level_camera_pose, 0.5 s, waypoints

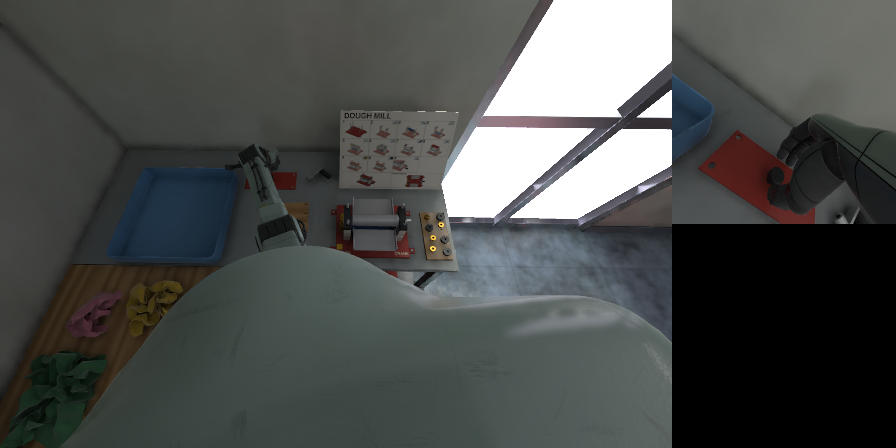R -276 851 665, 0 100 -1, 1 1 100, 41, tips 20 26 149, 30 86 150, 8 86 150, -13 48 80. Base. Camera 1699, 0 89 45, 100 0 0
R431713416500600499501501600041t500500500i500500500m500500500r500500500 B500500500

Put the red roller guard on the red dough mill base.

R431717416500600499501501600041t499500500r500500499
